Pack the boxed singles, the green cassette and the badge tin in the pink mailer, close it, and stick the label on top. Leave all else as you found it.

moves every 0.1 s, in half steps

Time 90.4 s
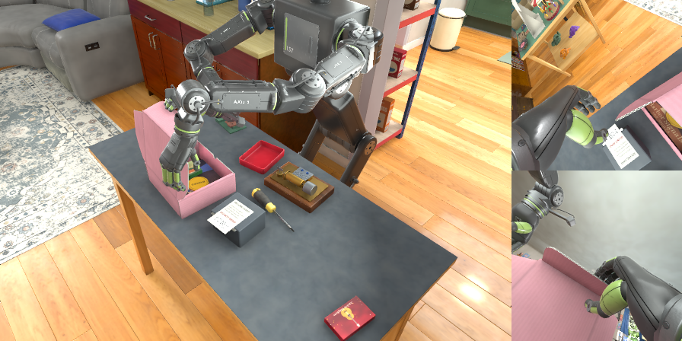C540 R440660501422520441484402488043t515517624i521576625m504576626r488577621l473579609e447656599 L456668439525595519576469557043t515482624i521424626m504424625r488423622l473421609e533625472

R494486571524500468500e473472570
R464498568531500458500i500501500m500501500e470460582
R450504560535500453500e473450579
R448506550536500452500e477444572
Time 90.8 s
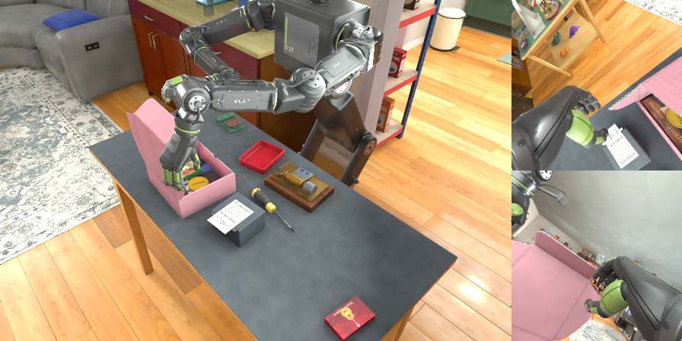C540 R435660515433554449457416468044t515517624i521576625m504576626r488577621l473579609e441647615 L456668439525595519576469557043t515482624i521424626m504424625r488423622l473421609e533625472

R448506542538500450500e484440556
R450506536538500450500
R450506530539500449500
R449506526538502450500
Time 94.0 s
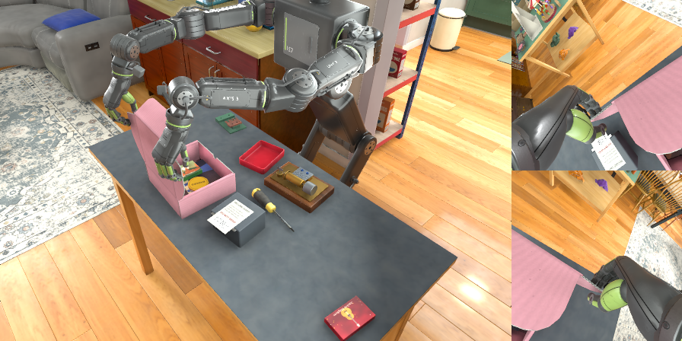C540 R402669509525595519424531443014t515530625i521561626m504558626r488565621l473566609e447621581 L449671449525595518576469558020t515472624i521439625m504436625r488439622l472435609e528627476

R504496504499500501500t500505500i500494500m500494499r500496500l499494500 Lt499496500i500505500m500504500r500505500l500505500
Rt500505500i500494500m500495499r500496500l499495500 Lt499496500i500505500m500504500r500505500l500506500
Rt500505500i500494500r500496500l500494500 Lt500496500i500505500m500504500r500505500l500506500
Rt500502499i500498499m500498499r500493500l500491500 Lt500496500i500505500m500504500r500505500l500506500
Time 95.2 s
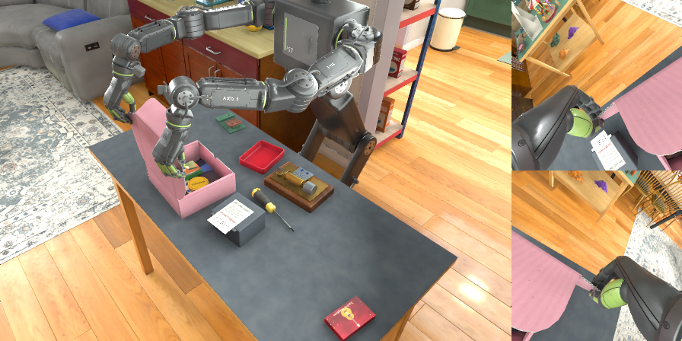C540 R402669509524595518424530443000t515538624i521553625m503553626r488547621l472549610e446621583 L449671449525595518576470558000t515461624i521446625m503446625r488451622l472449609e529627476

Li499510496m501506497r500501500l501501500
R506496503 Lt501486495
Ll500501500
hold
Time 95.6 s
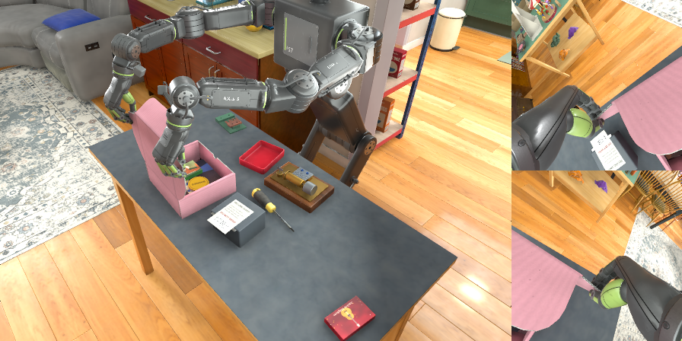C540 R402669509524595518424530443000t515538624i521553625m503552626r488547621l472549610e446621583 L449671449525595518576470558000t515461624i520446625m504446625r488451622l472450609e529627475

R504496504500502500500 L506498503500498500500
R509496505500508500500 L509498505499492501500
R512496508499514501500 L513498509497486503500
R517496511494522503500 L516498515497478506500
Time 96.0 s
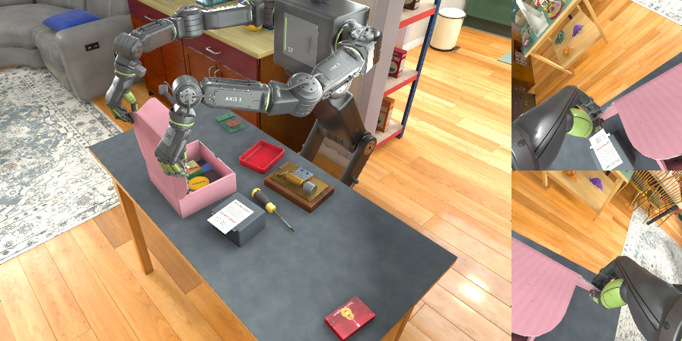C540 R403669510524596516419529448000t515538624i521552625m503553626r488547621l472549610e445621585 L450671450521596518572472564000t515461624i520446625m504446625r488451622l472450609e531629473

R522498515493530505500 L519498518499470507500
R526498516492534506500 L519498521497466509500
R527496512492536506500 L518498522496464510500
R529496507490536505500 L516498523496464510500
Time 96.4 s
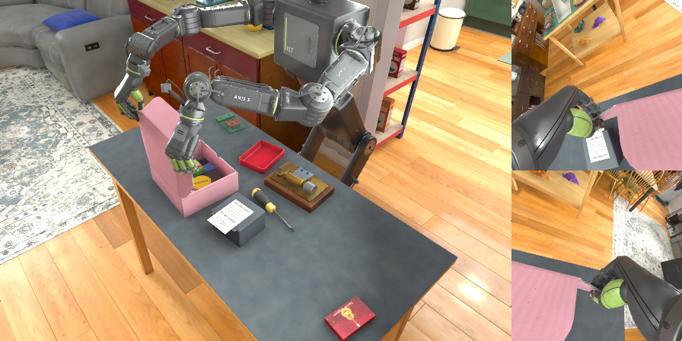C540 R408669513522598504407522469000t514538624i521552625m503554626r488547621l472549610e442622593 L454671453509598520555479581000t514460624i520447625m504445625r488451622l472450609e538633469

R531498504487536505500i500494497m501491495 L514498526498464511500
R533498503487534505500 L511500529499466513500
R535498500486534506500 L511500532498466514500
R535498497485534508500e499500504 L510502534496466516500
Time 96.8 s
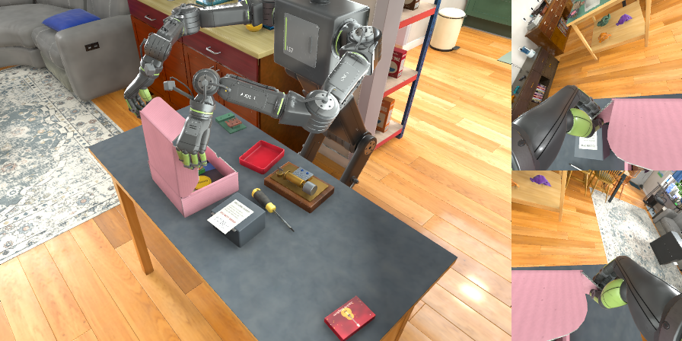C540 R413670514515598490401515493000t514539623i521554625m503552625r488547621l472549610e440623598 L456671458494598517533485593000t514460624i520446625m504446625r488451622l472450609e542638467

R534500499483532506500t502512496i499491497 L508504532498468517500e508518500
R535502500480532506500 L510506534498470520500e508518500
R537504499480530506500i499489496m501494497 L510508534498470520500
R537506499480528506500 L510512534498470520500
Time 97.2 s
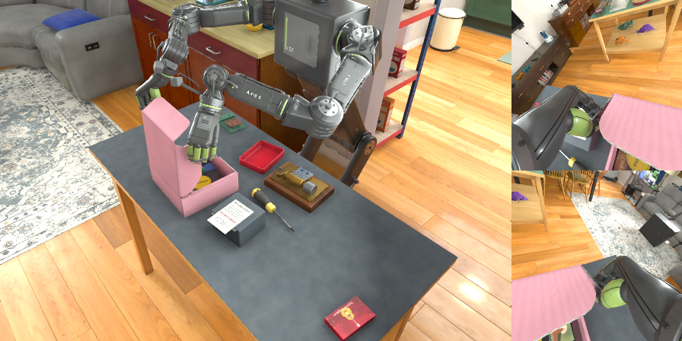C540 R419671514505596474402509515000t516539624i521555626m504551624r488547621l472549610e440624600 L458671464476596512512491599000t516460624i520445625m504448624r488451622l472450609e545642466

R537510499479528508500 L510514534498470523500
R537512501478528509500 L510518534497472524500
R537516501475526509500t499512495i499488495m501497499 L510522534497474527500
R537520501474524511500 L510524534497476527500t500487495i500512496m500502500
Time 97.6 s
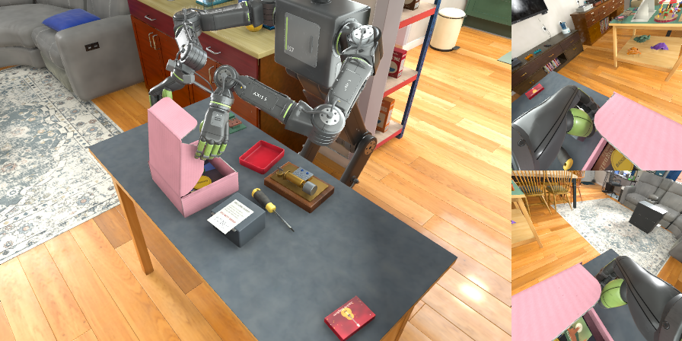C540 R426673515491590458406506534000t517539624i520555626m504550624r488547621l472549610e440629601 L460674470456590502492494599000t516460624i520445625m504449624r488451622l472450609e547649467

R538524503474522511500 L513528533495478528500
R541530506474520514500 L514536535493480529500
R543538510474516517500 L517544535490484529500
R543546515475508521500 L524552533487492529500e533546509
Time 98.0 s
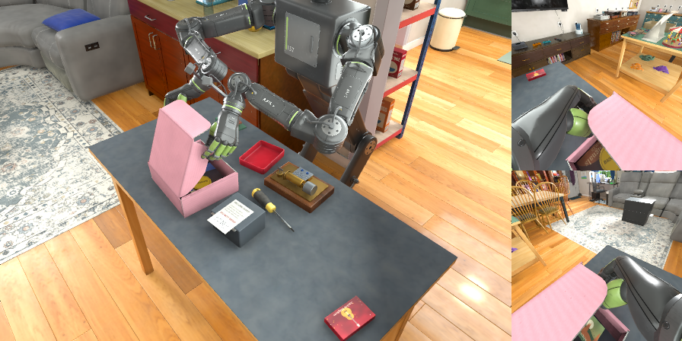C540 R433679517473578444412503547000t517539623i520556626m505551624r488547621l472549610e441637601 L464679477439578489479497598000t517460624i521445626m504449624r488451622l472450609e551658470

R542554520478502523500t497512496 L527560530483498528500e541544506
R537558518481498523500e520576516 L526564524481502526500t498487495i499511496m500501500e543544510
R535564516482498522500e529594522 L523568522480502525500
R529568513484498523500t496511496i500485494e536594520 L518572519481502523500e542558528
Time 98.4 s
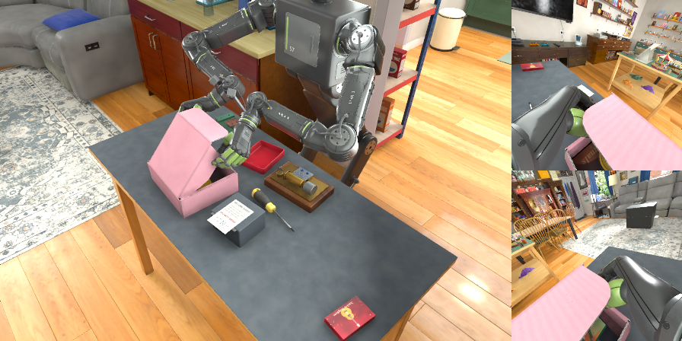C540 R439690521460561432412494547000t516539624i520556626m505551625r488547621l472549610e444652606 L470691481424562479478506597000t516460624i520444626m504449625r488451622l472450609e561667471

R524562509485498522500e537582518 L515568516482502522500t497487495i500513495e543566539
R519548506488498516500t497512495i500488495e533562514 L510554512485502516500e534552537
R516532504492498512500e524540509 L506538511489502509500e522534526
R510518501 L500522508494502503500i499512495
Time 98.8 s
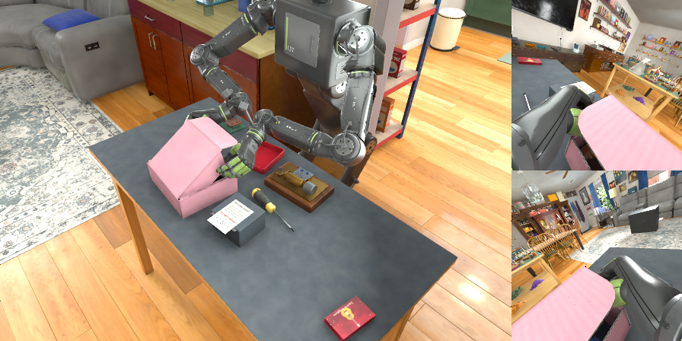C540 R442698523453550427413488548000t516539624i520556626m505551625r488547621l472549610e451665609 L473699483418550474477512597000t516460624i522445626m504449625r488451622l472450609e569678478

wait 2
Rt497511496
Rt498505498i500494498m500498499
R504500496t500499500i500501500m500501500e506508503
Rt500498500i500502500m500503500r500503500l500503500e506510503
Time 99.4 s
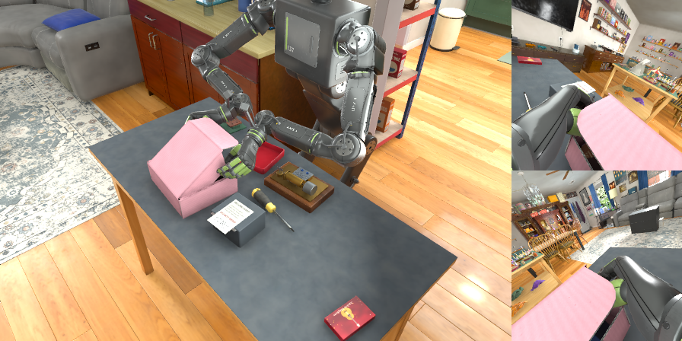C540 R442698523453549427413488548001t516538624i520557626m505552625r488547621l472549610e452667610 L473699483417549474477512596000t516460624i522444626m504448625r488451622l472450609e569678478

Rt500496500i500504500m500504500r500505500l499505500
Rt499488500i500511499m500514500r499522502l500513500
Rt499472500i500524499m500525501r499531501l499525500 Lt496488495
Rt499464498i500525498m500531499r500525500l500530500
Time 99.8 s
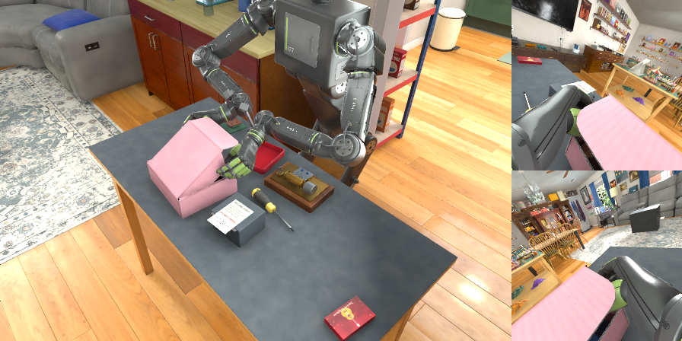C540 R442699523454550427413488547029t515525624i520571625m504567626r487568623l472564610e452667611 L473700483417550474477512596000t516460624i522444626m504448625r488451622l472450609e569679478

Rt500467497i500518499m500519499r501512499l500520500
Rt500478496i501506500r501509499l502509499
Rt501489498i501500501l501505499
Rt501497499m500500501
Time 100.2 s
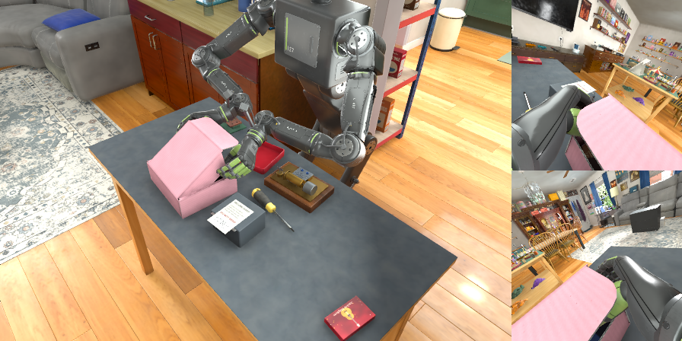C540 R442699523454550427412488547080t516491621i521587625m504586625r488585622l473585609e452667610 L473700483417550474477512596000t516460624i521444626m504448625r488451622l472450609e569679478

Rt502501500
Rt501505501i500499500
Rt499508501
Rt498509501
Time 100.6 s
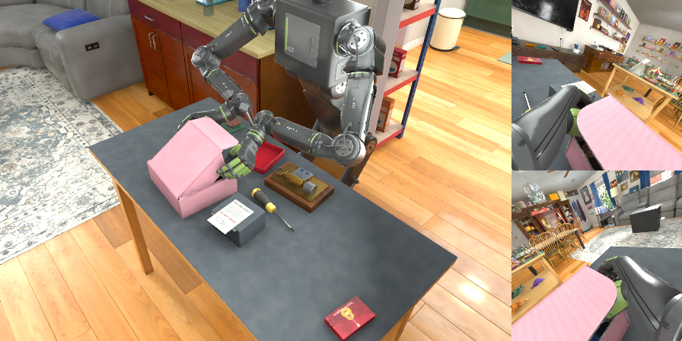C540 R442699523454550427412488547075t517496622i521586625m504586626r488586621l473588609e452667610 L473700483417550474477512596000t516460624i521444626m504448625r488451622l472450609e569679478

Rt498508500
Rt499505500
Rt499503500
Rt499502500
Rt499502500
